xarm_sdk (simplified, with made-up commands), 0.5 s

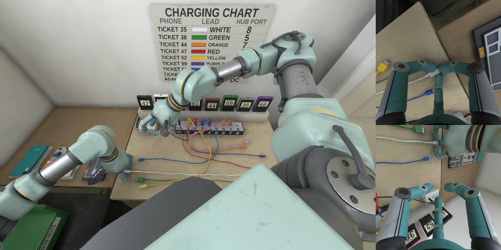R 447 -115 174, 34 51 -79, 80 28 53, 28, tips 0 -22 147, 19 11 147, -19 11 146. L 436 48 1, 0 0 -100, 53 85 0, 11, tips 0 12 131, 13 -6 133, -13 -6 132. Base. Head -33 50. Camera 91 -44 599, 54 -35 -77, -54 -84 0
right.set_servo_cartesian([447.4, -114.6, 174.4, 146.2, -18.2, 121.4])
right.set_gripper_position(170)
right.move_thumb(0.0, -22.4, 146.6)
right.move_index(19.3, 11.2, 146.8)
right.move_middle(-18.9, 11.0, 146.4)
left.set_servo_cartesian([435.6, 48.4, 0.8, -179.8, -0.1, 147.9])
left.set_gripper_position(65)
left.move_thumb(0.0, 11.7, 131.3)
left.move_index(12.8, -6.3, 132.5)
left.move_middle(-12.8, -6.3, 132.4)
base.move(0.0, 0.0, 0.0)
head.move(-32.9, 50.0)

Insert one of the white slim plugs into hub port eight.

right.set_servo_cartesian([464.7, -88.5, 176.9, 146.2, -18.2, 121.4])
right.set_gripper_position(197)
right.move_thumb(0.0, -24.6, 146.6)
right.move_index(21.3, 12.6, 146.8)
right.move_middle(-20.9, 12.3, 146.4)
left.set_servo_cartesian([455.7, 25.3, 45.1, -167.0, -0.4, 147.4])
left.set_gripper_position(0)
left.move_thumb(0.0, 10.8, 130.8)
left.move_index(8.0, -4.9, 130.0)
left.move_middle(-8.3, -4.9, 129.9)
